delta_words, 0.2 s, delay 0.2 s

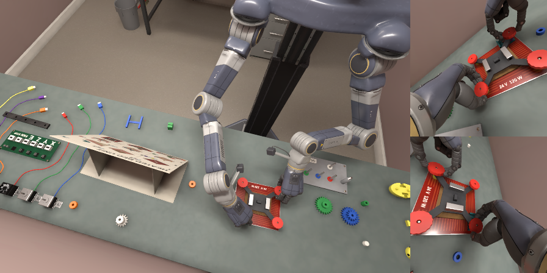R 156 874 136, -1 100 0, 79 1 -62, 35, tips 15 22 124, 24 72 125, 6 72 125, -10 40 63, -21 39 57. L 330 874 224, 0 100 1, 14 -1 99, 35, tips 16 -21 124, 24 -72 125, 6 -72 125, -10 -40 63, -21 -39 57. Base. Camera 921, 3 88 47, 100 -3 0

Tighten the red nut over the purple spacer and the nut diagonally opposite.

R right 1 cw 43 close 15t502515497i499491499m500491498r500500495l500500496 L right 1 cw 43 close 15t501483496i499509498m500510497r500499495l500499496 B500500500
